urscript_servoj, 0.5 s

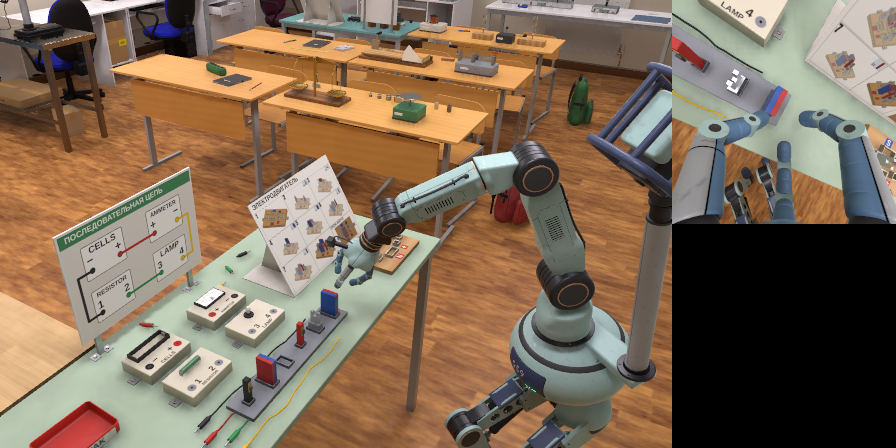R joints 21 8 99 -17 39 133, 497 -247 135, 29 -38 -88, -78 -62 1, 40, tips 0 -28 146, 24 14 147, -24 14 147. Torso joints 120. Base. Camera 1028 917 1054, -34 -79 -51, -92 40 1
servoj([0.3600, 0.1408, 1.7213, -0.3032, 0.6831, 2.3275])
rq_move(184)
set_thumb([0.000, -0.028, 0.146])
set_index([0.024, 0.014, 0.147])
set_middle([-0.024, 0.014, 0.147])
set_torso([0.120])
set_base([0.000, 0.000, 0.0000])

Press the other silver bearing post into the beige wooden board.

servoj([0.1740, 0.2371, 1.6125, -0.5286, 0.7288, 2.6640])
rq_move(185)
set_base([0.000, 0.000, -0.0001])
